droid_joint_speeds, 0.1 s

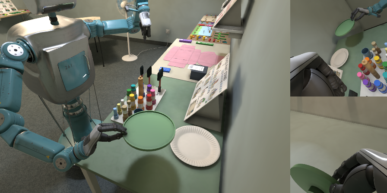R joints 50 46 -50 65 29 50 36, 667 -283 968, 78 60 -15, 11 9 99, 1, tips 15 39 123, 22 55 125, 5 55 125. L joints 90 55 -39 107 92 -96 6, 489 250 1117, 0 0 -100, -72 69 0, 0, tips 22 -44 80, 17 -46 124, 6 -43 75. Torso joints 237. Base. Camera 913 -585 1419, -36 71 -61, 89 45 -1

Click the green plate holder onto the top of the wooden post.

[0.13, 0.06, -0.38, 0.44, 0.00, 0.04, 0.19, 1.00, 0.000, 0.000, 0.000, 0.000, 0.000, 0.000, 0.000, 0.000, 0.000, 0.12, -0.60, -0.23, -0.21, -0.19, 0.07, 0.01, 1.00, 0.000, 0.000, 0.000, 0.000, 0.000, 0.000, 0.000, 0.000, 0.000, 0.011, 0.000, 0.000, 0.00]
